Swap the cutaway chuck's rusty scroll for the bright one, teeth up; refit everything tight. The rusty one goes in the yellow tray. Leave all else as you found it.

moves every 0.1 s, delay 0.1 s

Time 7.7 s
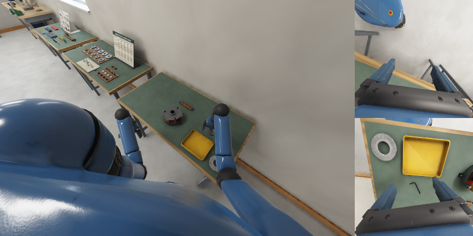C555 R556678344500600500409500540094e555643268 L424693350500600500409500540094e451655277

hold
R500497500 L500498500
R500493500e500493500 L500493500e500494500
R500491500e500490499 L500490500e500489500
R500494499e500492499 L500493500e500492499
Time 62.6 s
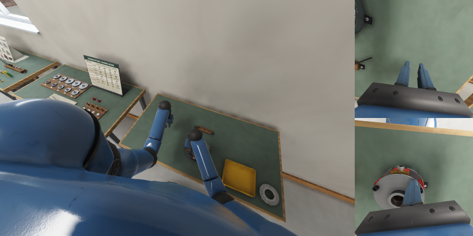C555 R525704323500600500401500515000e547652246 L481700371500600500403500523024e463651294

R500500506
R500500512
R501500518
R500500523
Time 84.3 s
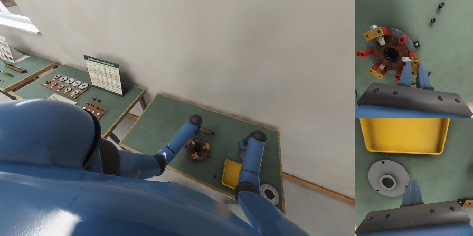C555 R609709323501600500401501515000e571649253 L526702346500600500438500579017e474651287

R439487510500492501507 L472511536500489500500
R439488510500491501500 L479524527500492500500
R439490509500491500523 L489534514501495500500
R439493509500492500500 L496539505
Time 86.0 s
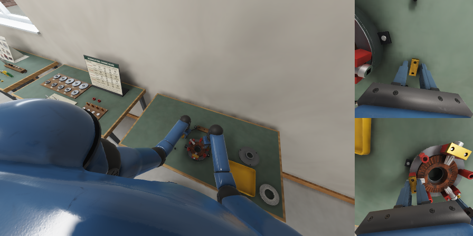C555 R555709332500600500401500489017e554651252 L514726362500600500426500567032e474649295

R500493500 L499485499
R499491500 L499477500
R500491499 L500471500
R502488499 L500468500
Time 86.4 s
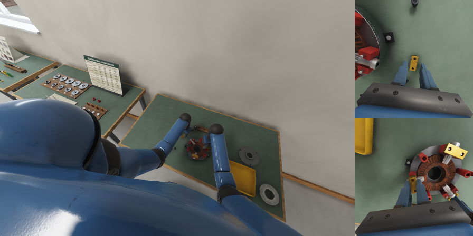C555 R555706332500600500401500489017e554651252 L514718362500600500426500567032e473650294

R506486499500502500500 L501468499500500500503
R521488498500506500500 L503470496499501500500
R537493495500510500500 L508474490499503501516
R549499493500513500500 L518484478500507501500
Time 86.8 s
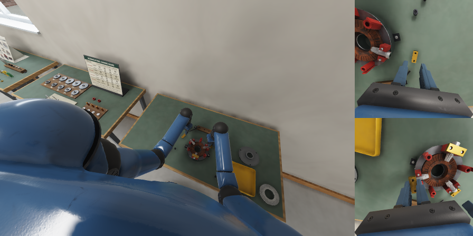C555 R562701331500600500400500496017e556651252 L515704360500600500427500568037e473650293

R553506493500513500500 L527495467500510500517
R543519494500511500500 L529504462500511500500
R529532496500508500500 L527510465500511500500
R514540498 L516519479500507500500
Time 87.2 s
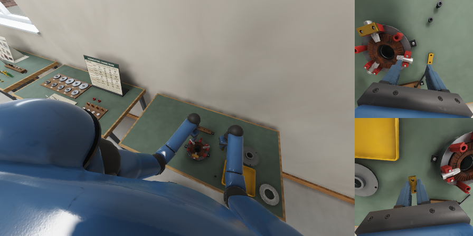C555 R582707328499600500401499514017e561651251 L526703346500600500438499578062e473651287

R503540500500501499500 L505525493
R499532501 L500522499
R498522501 L499514501499500499500
R499514500 L500506500
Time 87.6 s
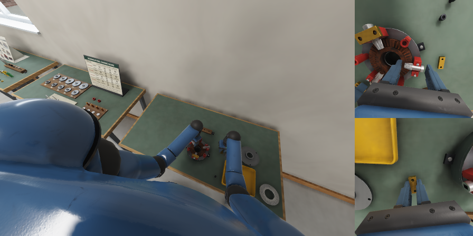C555 R584723328500600500401500516017e563650252 L529712342500600500441500581062e474652284

R500508499500500500515 L500501499500500500460
R500503499 L500499499500500500460
L500499500500500500460
hold
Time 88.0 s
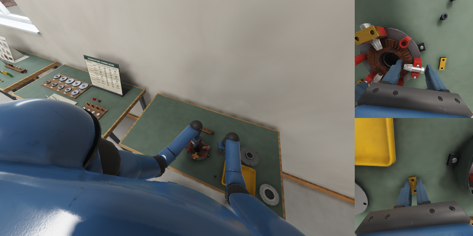C555 R584726328500600500401500516018e563650253 L529713342500600500441500581057e474652285

L500500500500500500460
L500500500500500500490
L500500500500500500490
L500500500500500500490
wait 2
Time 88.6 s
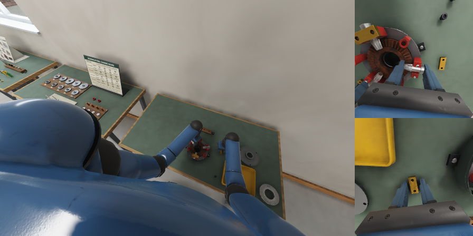C555 R584726328500600500401500516032e563650253 L529713342500600500441500581048e474652285

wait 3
R500493500 L500493500
R500484500 L500486500
R500471500 L500483500
R497461500500499500506 L499483499
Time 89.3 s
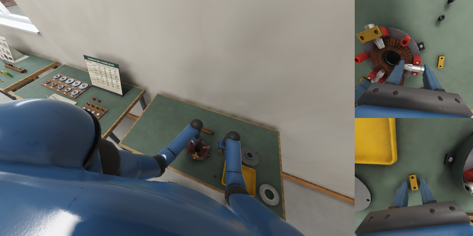C555 R584721328500600500401500516032e563650252 L529709342500600500441500581048e474652284

R488458500500497500500 L498483500
R477461502500494500518 L494483501500499500500
R462474504500490500500 L480486505500494500500
R449488506500487500518 L463491509500490500500
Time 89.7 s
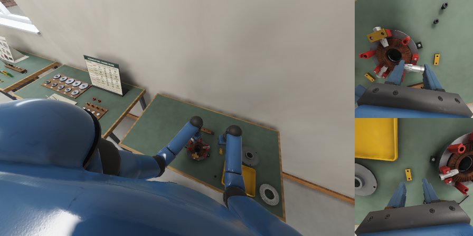C555 R577703329500600501400500509049e561651251 L527702343500600500439500580048e473652285

R445499506500487500500 L450496512500486500500
R450507505499488500500 L445502513500485500500
R469519503499492501500 L452516512500487501500
R489527502500497501500 L465530509500490501500
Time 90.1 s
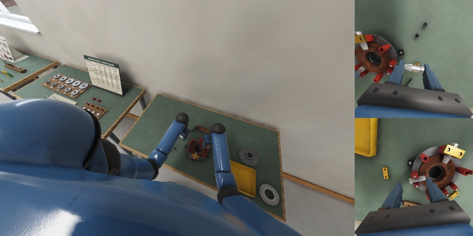C555 R555705332501600500400501490061e555651252 L506702348501600500424501565048e466654281

R500523500 L482540505501495501500
R502514500 L495543501
R501506500 L500535499
R500501500 L500525500500500500500
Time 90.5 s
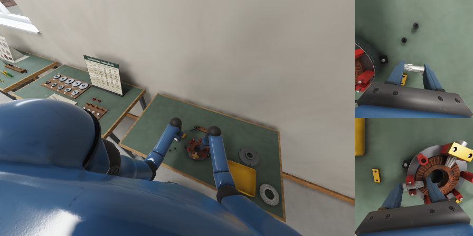C555 R554713332500600500401500489061e554651252 L498719350500600500420500560048e462655279

L499516500
R500500499500500500460 L499509500500500499514
R500500499500500500460 L500504500
R500500500500500500460
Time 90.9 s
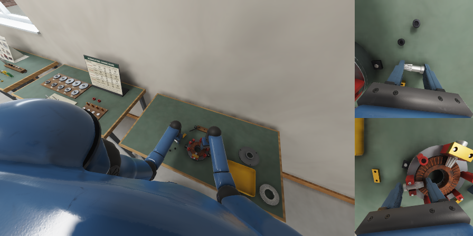C555 R554713332500600500401500489061e554651252 L498726350500600500420501560049e463654280

hold
R500499500500500500460
R500499500500500500490
R500500500500500500490
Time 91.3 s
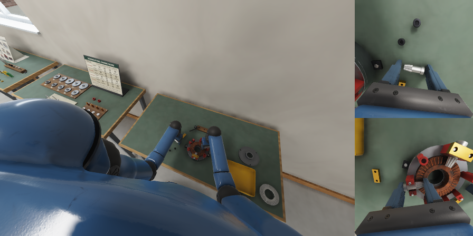C555 R554713332500600500401500489048e554651252 L498726350500600500420500560062e463654280

R500500500501500500490
hold
R500499499500500500500
hold
hold
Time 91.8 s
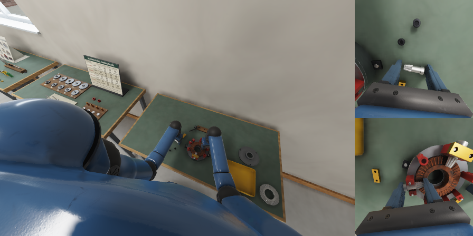C555 R554713332500600500401500489048e554651252 L498726350500600500420500560062e463654280

hold
R500493500
R500486500
R500483500
R500483500
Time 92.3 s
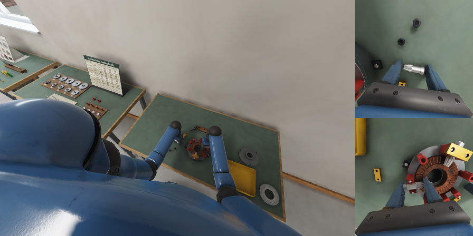C555 R554710332500600500401500489048e554651251 L498726350500600500420501560062e463654280

R501483500
R505484500500501500500
R518487500500505500500
R533490499500508500500
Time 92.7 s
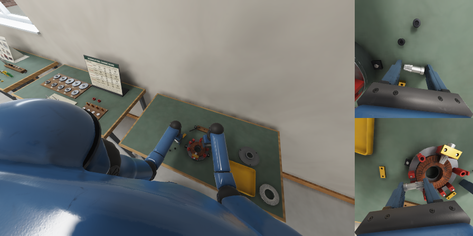C555 R555703332500600500401500490048e554651252 L498726350500600500420501560062e463654280

R546496499500511500500
R554503499500514500500
R556511499500514500500
R555517499499513499500
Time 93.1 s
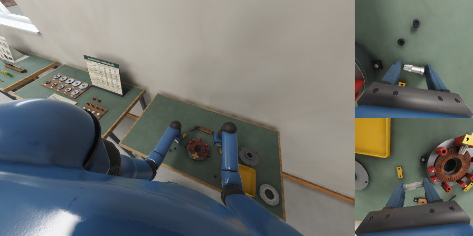C555 R574701331499600500400499507048e560650253 L498726350500600500420501560062e463654280

R553521499500513499500
R550525499500512499500
R538531499500509499500
R525534499500506499500
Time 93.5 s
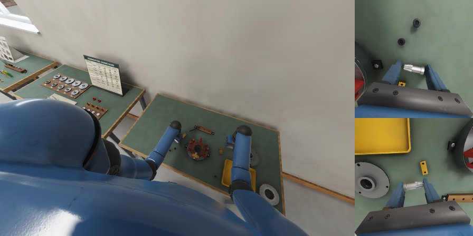C555 R597711331499600500404499526048e568648257 L498726350500600500420501560062e463654280

R512529500
R502520500501501500500
R499513500
R499509500500500500514
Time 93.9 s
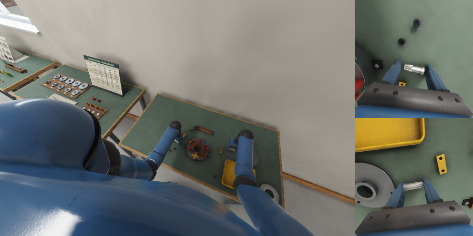C555 R604723330500600500405500532048e572645260 L498726350500600500420500560062e462654280

hold
R500501500
hold
hold
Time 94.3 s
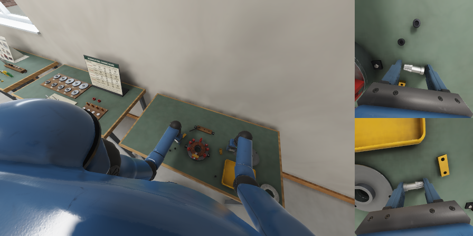C555 R604726331500600500405500532048e572645261 L498726350500600500420501560062e463654280

hold
hold
hold
hold
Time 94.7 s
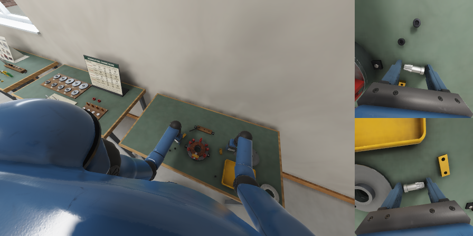C555 R604726331500600500405500532062e572645261 L498726350500600500420501560062e463654280

R499492499
R497483499500499500500
R489473497500494500500
R478465495500487500500
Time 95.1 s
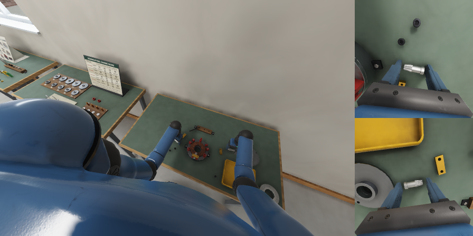C555 R603721330500600500405500530062e571646259 L498726350500600500420500560062e463654280

R463467492500479500500
R451473488500472500497
R445478487500468500500
R444482487499467500500
